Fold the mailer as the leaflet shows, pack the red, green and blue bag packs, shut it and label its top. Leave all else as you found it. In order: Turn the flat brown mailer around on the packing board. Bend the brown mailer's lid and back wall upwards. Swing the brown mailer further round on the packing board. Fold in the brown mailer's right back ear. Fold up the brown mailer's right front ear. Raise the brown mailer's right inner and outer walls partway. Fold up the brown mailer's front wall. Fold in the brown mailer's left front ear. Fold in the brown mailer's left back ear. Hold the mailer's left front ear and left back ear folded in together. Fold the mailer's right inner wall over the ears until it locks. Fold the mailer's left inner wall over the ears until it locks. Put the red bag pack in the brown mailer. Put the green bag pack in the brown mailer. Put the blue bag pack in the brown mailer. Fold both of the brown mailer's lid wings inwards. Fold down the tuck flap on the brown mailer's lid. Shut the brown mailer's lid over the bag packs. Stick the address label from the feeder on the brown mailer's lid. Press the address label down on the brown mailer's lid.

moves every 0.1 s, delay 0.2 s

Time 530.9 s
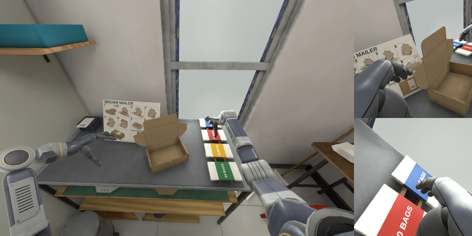C538 R567651405499600500502500600096t515479618i521615619m504615620r487616616l472613596e574606301 L424606330550585515475531408096t515512623i521394624m504394625r488393621l472395602e410625248

hold
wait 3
R500498500
hold
hold
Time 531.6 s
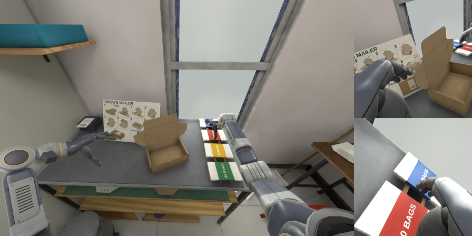C538 R567652405500600500501500600096t515479618i521615619m504615620r487616616l472613596e574606301 L424606330551585515475531408096t515512623i521394624m504394625r488393621l472395602e410625249

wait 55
R504503499500501500500
R507507499
R506510499
R503511499
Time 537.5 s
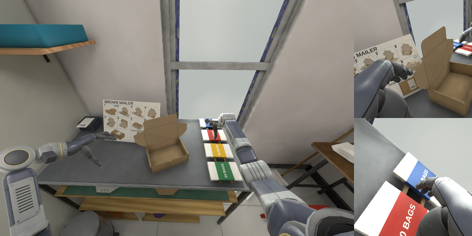C538 R568653405500600500502500600096t515479618i521615619m504615620r487616616l472613596e574606301 L424606330551585515475531408096t515512623i521394624m504394625r488393621l472395602e410625249

R500511499
R499511499
R500511499e500497502
R501510499
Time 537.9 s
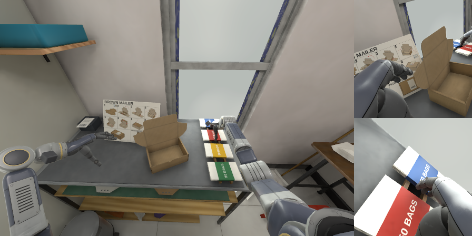C538 R569658405500600500502500600096t515479618i521615619m504615620r487616616l472613596e573607301 L424606330551585515475531408096t515512623i521394624m504394625r488393621l472395602e410625249

R501505499
hold
R500500498
hold
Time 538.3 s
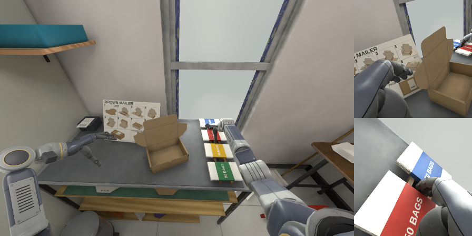C538 R569662405500600500502500600096t515479618i521615619m504615620r487616616l472613596e573606301 L424606330550585515475531408096t515512623i521394624m504394625r488393621l472395602e410625249

hold
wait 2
Rt500503502i500496502m500498502r500498502l500497502
Rt500504503i500495503m500496503r500496503l500495503
Ri500495503m500495503r500495503l500496503
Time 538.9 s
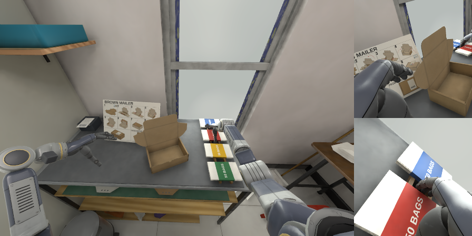C538 R569662405500600500502500600096t515479618i521614619m504615620r487615617l472612597e573606301 L424606330551585515475531408096t515512623i521394624m504394625r488393621l472395602e410625249

Rt500504502i500496503m500495503r500494503l500495504
Rt500505503i500495503m500495503r500495503l500495504
Rm500495502r500495502l500495503
Ri500499500m500494500r500495501l500496502
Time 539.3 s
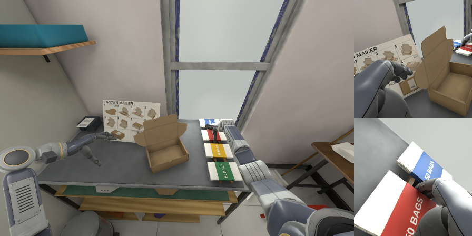C538 R569662405500600500502500600096t515484621i521609623m504608625r488609621l472606601e573606301 L424606330551585515475531408096t515512623i521394624m504394625r488393621l472395602e410625249

Rt500500499m500495500r500495500
Rt500505502i500497501m499500500r500495500l500498501
R500499499t500511503i500495502m500500501r500499500
Rt500516505i500493503m500499501r500498501
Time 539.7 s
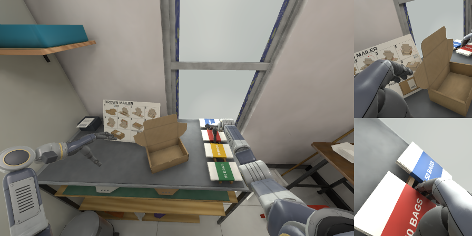C538 R569662405500600500502500600096t515484621i521608623m504605625r487604621l472601604e573606301 L424606330551585515475531408096t515512623i521394624m504394625r488393621l472395602e410625249

Rm500497501
Rt499514504i500492503
hold
hold
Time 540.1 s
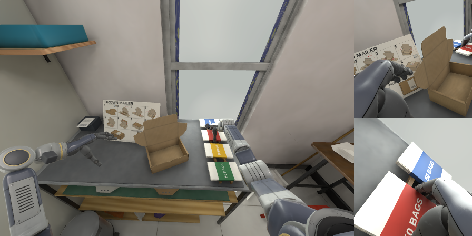C538 R569662405500600500502500600096t515486622i521607624m504605626r487605622l472601604e573606301 L424606330551585515475531408096t515512623i521394624m504394625r488393621l472395602e410625249

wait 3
R500499499
R500490499
R500478498
R498463494501497500500
R494455488500494500500t501511503i500494502m500496500l500498502
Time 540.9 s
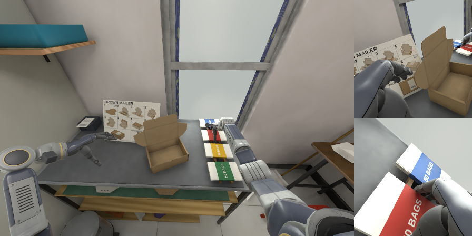C538 R569657405500600500502500600095t514493625i521602625m504603626r487603622l472601604e574606301 L424606330551585515475531408096t515512623i521394624m504394625r488393621l472395602e410625248

R490463479500489500500
R485478471500484500500t500494498i500503499m500500499r500499500l500503498
R488492478499488500500t500494498i500501499m500497500r500496500l500499500
R494498491i500500499m500496500l500495502
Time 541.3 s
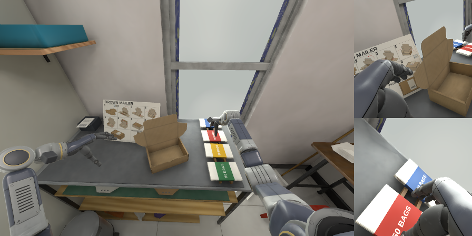C538 R565642397500600501487499599082t515502627i521598627m504600626r487602622l472598606e578609296 L424606330551585515475531408096t515512623i521394624m504394625r488393621l472395602e410625249

Rt500500499i500497499r500496500
R500500499t500503499i500497499m500496499r500496500l500494502
Ri500497500m500496500l500495501
Rt500504500i500495500m500495500r500496500l500497500
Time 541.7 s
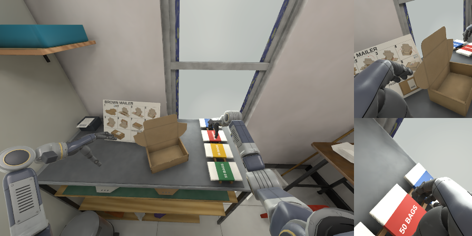C538 R564642395500600500483500598082t515498625i521596625m504596626r488597622l473589609e579610295 L424606330551585515475531408096t515512623i521394624m504394625r488393621l472395602e410625249

Rt500506500i500494500m500495500r500496500l499500499
Rt500506500m500495500r500496500l499502499
Rt500505500i500495500m500495500r500496500l499503498
Rt500505500i500495500m500495500r500496500l499503498
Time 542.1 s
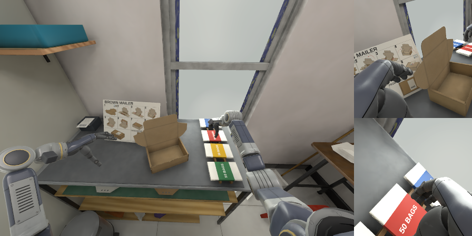C538 R564642395500600500483500598070t515505624i521589625m504590625r488592622l473582611e579610295 L424606330550585515475531408096t515512623i521394624m504394625r488393621l472395602e410625249

Rt500505500i500495500m500495500r500496500l499508498
Rt500505500i500495500m500495500r500496500
Rt500505500i500495500m500495500r500496500
Rt500504500i500495500m500495500r500496500
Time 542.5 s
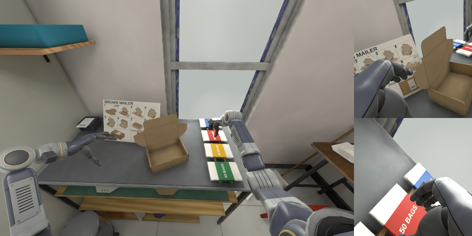C538 R564642395500600500483500598058t515510624i521584625m504583625r488587622l473588610e579610295 L424606330551585515475531408096t515512623i521394624m504394625r488393621l472395602e410625249

Rt500504500i500495500m500495500r500495500
Rt500504500i500495500m500495500r500495500
Rt500504500i500495500m500495500r500495500
Rt500503500i500495500m500495500r500495500
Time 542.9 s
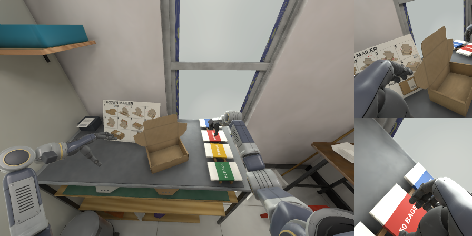C538 R564642395500600500483500598047t515515624i521577625m504577625r488581622l472590609e579610295 L424606330551585515475531408096t515512623i521394624m504394625r488393621l472395602e410625249

Rt500503500i500495500m500495500r500495500
Rt500503500i500495500m500495500r500495500
Rt500503500i500495500m500495500r500494500
Rt500504500i500495500m500495500r500494500
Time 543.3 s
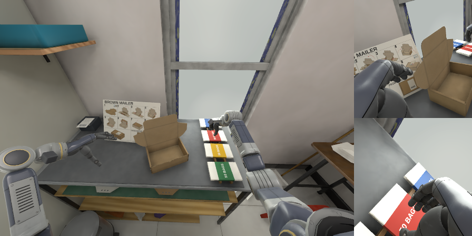C538 R564642395500600500483500598037t515519624i521571625m504571625r488575622l472590609e579610295 L424606330551585515475531408096t515512623i521394624m504394625r488393621l472395602e410625249

Ri500495500m500495500r500494500
Rt500504500i500495500m500495500r500494500
Rt500504500i500495500m500495500r500494500
Rt500504500i500495500m500494500r500494500
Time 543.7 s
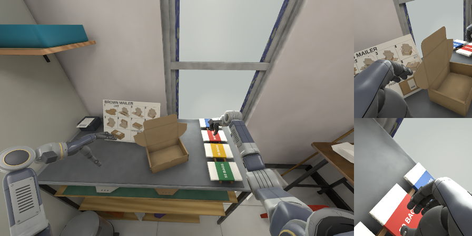C538 R564642395500600500483500598027t515523624i521565625m504565626r488568622l472590609e579610295 L424606330551585515475531408096t515512623i521394624m504394625r488393621l472395602e410625249

Rt500504500i500495500m500494500r500494500
Rt500504500i500495500m500494500r500494500
Rt500504500i500495500m500494500r500494499
Rt500504500i500495500m500494500r500494499
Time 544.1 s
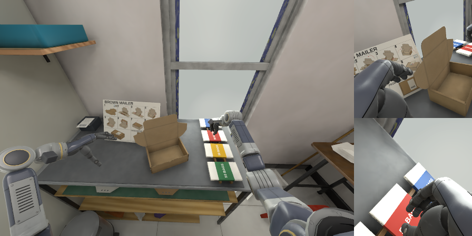C538 R564642395500600500483500598014t515528624i521558626m504557626r488559622l472590609e579610295 L424606330551585515475531408096t515512623i521394624m504394625r488393621l472395602e410625249

Rt500504500i500494500m500495500r500494500
Rt500504500i500495500
Rt500504500r500496500
Rt500504500
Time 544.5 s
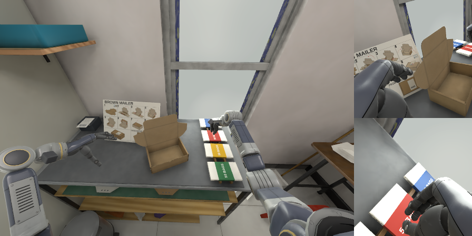C538 R564642395500600500483500598004t515532624i521552626m504551626r488553622l472590609e579610295 L424606330551585515475531408096t515512623i521394624m504394625r488393621l472395602e410625249

Rt500504500
Rt499505500
Rt499505500
Rt500505500
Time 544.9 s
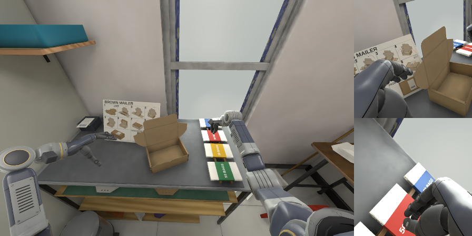C538 R564642395500600500483500598000t515537625i521551626m504551626r488551622l472590609e579610295 L424606330551585515475531408096t515512623i521394624m504394625r488393621l472395602e410625249

Rt500501499i500499499m500499499
Rt501506498i500496499m500498499
Rt501511496i500493497m500497498
hold
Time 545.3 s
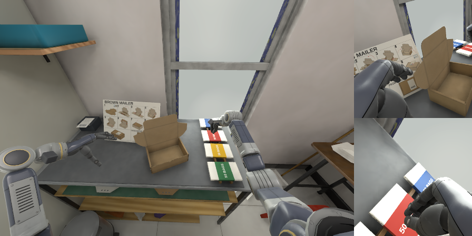C538 R564642395500600500483500598000t515540624i521551626m504550625r488551621l472590609e579610295 L424606330551585515475531408096t515512623i521394624m504394625r488393621l472395602e410625249

Rt500503499i500497499m500499500
Rm500500501
Ri499497499m501500500
Rt501503499m500500499
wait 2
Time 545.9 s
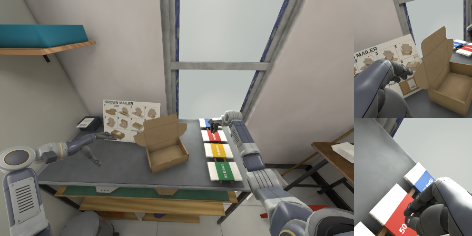C538 R564642395500600500483500598000t515541624i521551626m504550625r488551621l472590609e579610295 L424606330551585515475531408096t515512623i521394624m504394625r488393621l472395602e410625249

hold
hold
hold
hold
hold
hold
hold
hold
hold
hold
hold
hold
hold
Ri500498499
Rt500503499
hold
Ri500497499
hold
hold
Rt501503499
Ri499497499
hold
hold
hold
hold
hold
hold
hold
hold
hold
hold
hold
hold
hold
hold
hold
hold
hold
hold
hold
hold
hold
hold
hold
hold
Ri500497499
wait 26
R501501500500501500500t500501500i500499500m500502501r499502501l500501500
R502504502500502500500t500482503i501519503m499521504r498521504l500508497
R504506505500503500500t500456501i502546500m499550501r497547501l498518491
R505507506501504500500t501444495i500559493m500555496r498555495l500519489
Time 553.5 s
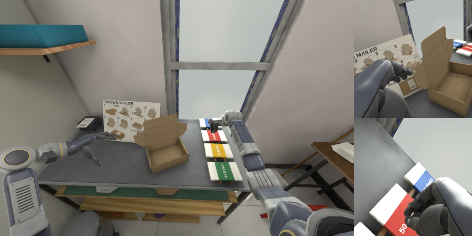C538 R564643396500600499484501599000t515541624i521552626m504551625r487552622l472590609e578610296 L424606330551585515475531408096t515512623i521394624m504394625r488393621l472395602e410625249

R505508506501505500500t501456492i499543491l499513492
R505509506500505500500t500476492i498521492m501516495r502517495l502505496
R505508507500505500500m501509497r502510496l501504497
R505508507500505500500t500497498m500506498l501503497
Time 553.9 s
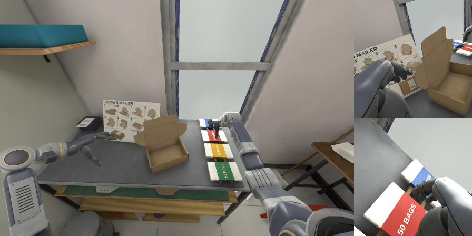C538 R566646398500600500490500599096t516484621i522611621m504608623r485608619l471609599e577609297 L424606330551585515475531408096t515512623i521394624m504394625r488393621l472395602e410625249

R505509506501505500500m500504498r501504498
R505508506501504500500
R505507505500503500500l499503498
R504504503500503500500
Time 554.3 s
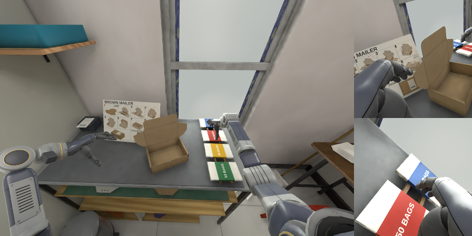C538 R568651402500600500497500600096t516480618i521614619m504615620r487615616l473610598e576608299 L424606330551585515475531408096t515512623i521394624m504394625r488393621l472395602e410625249

R501502501
hold
R500499499
hold
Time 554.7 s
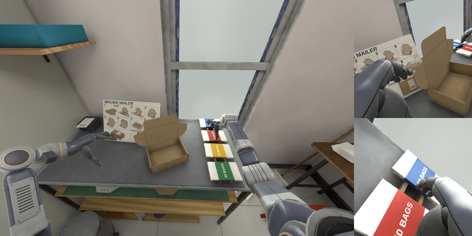C538 R569652404500600500501500600096t516479618i521614619m504615620r487615616l472613596e575607300 L424606330551585515475531408096t515512623i521394624m504394625r488393621l472395602e410625249

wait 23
R500503499
R500507499
R500510498
R500511498
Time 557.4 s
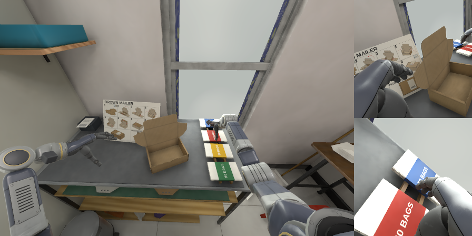C538 R569654404500600500500500600096t516479618i521614619m504615620r488615616l472613596e575607300 L424606330551585515475531408096t515512623i521394624m504394625r488393621l472395602e410625249

R500511499
R501511499
R500511499
R500510499
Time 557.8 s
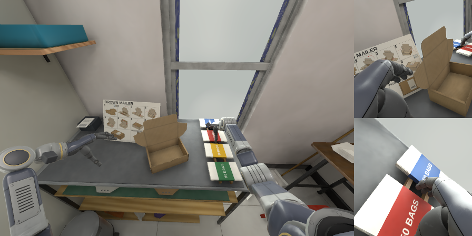C538 R569659404500600500500500600096t516479618i521614619m504615620r488615616l472613596e574608299 L424606330551585515475531408096t515512623i521394624m504394625r488393621l472395602e410625249

R500505499
hold
hold
hold
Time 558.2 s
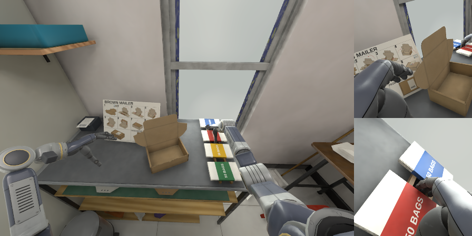C538 R569662404500600500500500600096t516479618i521614619m504615620r488615616l472613596e573608299 L424606330551585515475531408096t515512623i521394624m504394625r488393621l472395602e410625249

Rt499502501i500498501m500498501r500498501l500498502
Rt499504503i500496503m500496503r500496503l500495503
Ri500496503m500496503
Rt500503502i500495503m500496503r500496503l500496503
Rt500505503i500493504m500495503r500495503l500495504
Ri500498501m500494502r500494502
Rt500506502m500494501r500494501l500495503
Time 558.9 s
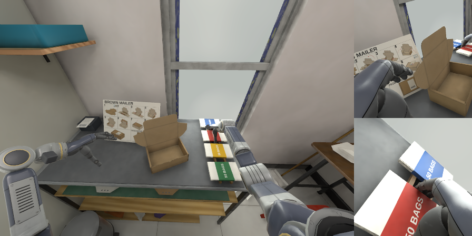C538 R569662404500600500500500600096t515483621i521610622m504610624r488611620l472608600e573608299 L424606330551585515475531408096t515512623i521394624m504394625r488393621l472395602e410625249

Rt501502501m500495500r500495500
Rt501504501i500496501m500499500r500495500l500497502
Rt500509503i500494502r500499500
Rt499515504i500493502m500499500r500499500
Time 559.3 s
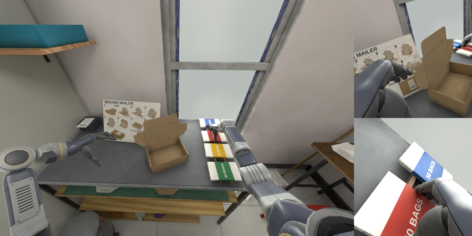C538 R569662404500600500500500600096t515484621i521608623m504605625r488604621l472602604e574608299 L424606330551585515475531408096t515512623i521394624m504394625r488393621l472395602e410625249

Rt499518505m500497501r500498501
Ri500494502
Rt499516504
Rr500499500
hold
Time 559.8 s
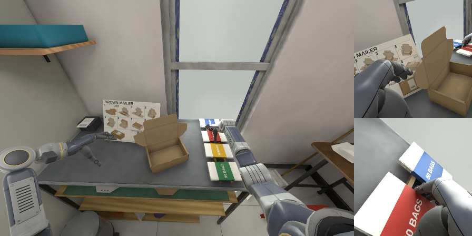C538 R569662404500600500501500600096t515485622i521606624m504604626r488604621l472599605e574608300 L424606330551585515475531408096t515512623i521394624m504394625r488393621l472395602e410625249

hold
hold
hold
hold
hold
hold
hold
Rr500497501
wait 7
R500497499
R500493499
R501489499
R501488499
R500491499
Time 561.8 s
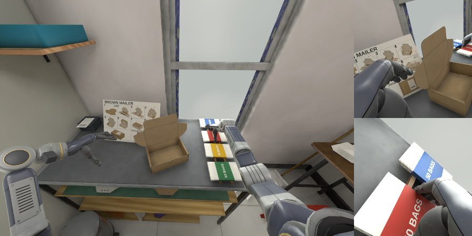C538 R569660403500600500500500600096t515486622i521606624m504604626r487604622l472599605e574608299 L424606330551585515475531408096t515512623i521394624m504394625r488393621l472395602e410625248

hold
R500498499
hold
hold
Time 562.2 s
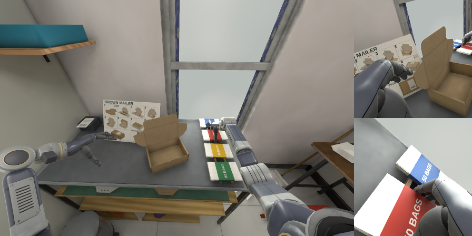C538 R569658404500600500500500600096t515486622i521606624m504604626r487604622l472599605e574608299 L424606330551585515475531408096t515512623i521394624m504394625r488393621l472395602e410625249

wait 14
Rt498515504i500496502r501497501
hold
hold
hold
hold
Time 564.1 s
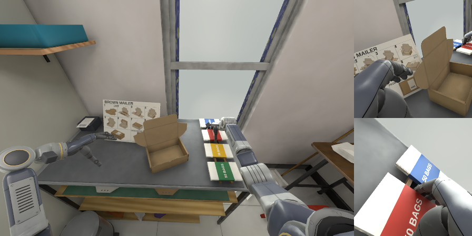C538 R569658404500600500500500600096t514487622i521607624m504605626r488605622l472599605e574608299 L424606330551585515475531408096t515512623i521394624m504394625r488393621l472395602e410625248

Rt500513503i500494502m500495500r500496501
hold
hold
hold
hold
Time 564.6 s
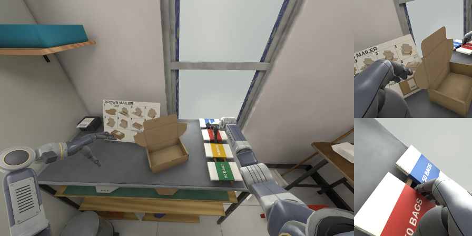C538 R569658404500600500500500600096t514487623i521607624m504605625r488605622l472599605e574608299 L424606330551585515475531408096t515512623i521394624m504394625r488393621l472395602e410625248

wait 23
R500486498
R499473497
R494465489500494500500
R488466479500488500500
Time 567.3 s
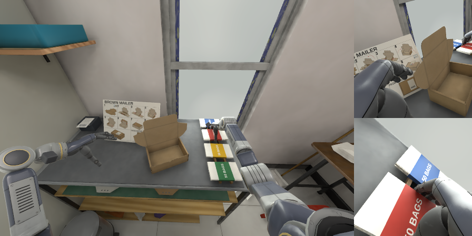C538 R569654403500600500500500600096t514487623i521607624m504605625r488605622l472599605e575608299 L424606330551585515475531408096t515512623i521394624m504394625r488393621l472395602e410625248

R483475471500484500500e510510486
R479486467500482500500e508512484
R471493466500483500500
R464496467499486500500
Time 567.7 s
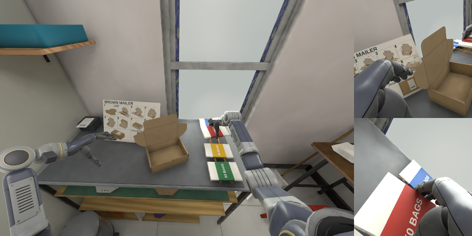C538 R562642393500600501479499598096t514487623i521607624m504605625r488605622l472599605e579612293 L424606330551585515475531408096t515512623i521394624m504394625r488393621l472395602e410625249

R459497470499491500500
R456497473500494500500
R455499475
R455500477
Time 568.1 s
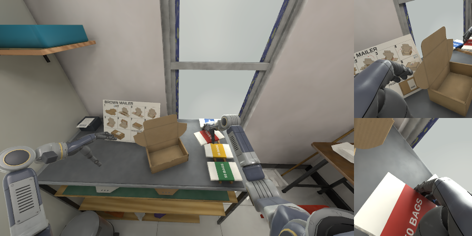C538 R548640381500600501465499594096t514487623i521607624m504605625r488605622l472599605e576619287 L424606330551585515475531408096t515512623i521394624m504394625r488393621l472395602e410625249

R454499478
R454499479e488504501
R454500480e489502503
R454501482499499501500
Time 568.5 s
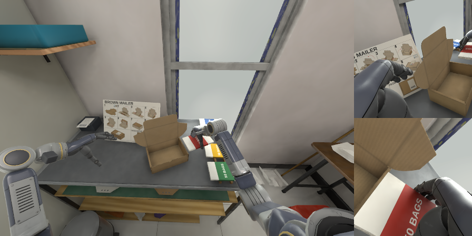C538 R527640372500600501464499593096t514487623i521607624m504605625r488605622l472599605e570622285 L424606330551585515475531408096t515512623i521394624m504394625r488393621l472395602e410625249

R453501485
R452502487500500500500
R452503489
R453503491
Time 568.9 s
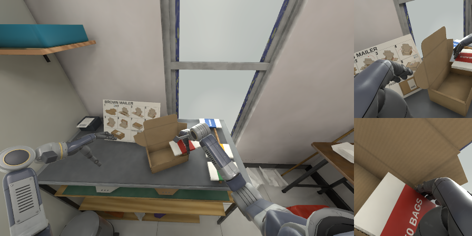C538 R507641365500600500463500593096t514487623i521607624m504605625r488605622l472599605e563622288 L424606330551585515475531408096t515512623i521394624m504394625r488393621l472395602e410625249

R460502492t500511503i500495502m500495501
R470501494
R484500497
R496500498
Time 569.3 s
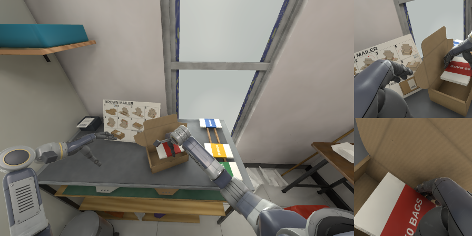C538 R488642362500600500463500593096t515487622i521607624m504605625r488605622l472599605e554620292 L424606330551585515475531408096t515512623i521394624m504394625r488393621l472395602e410625249

R501499499
hold
hold
hold
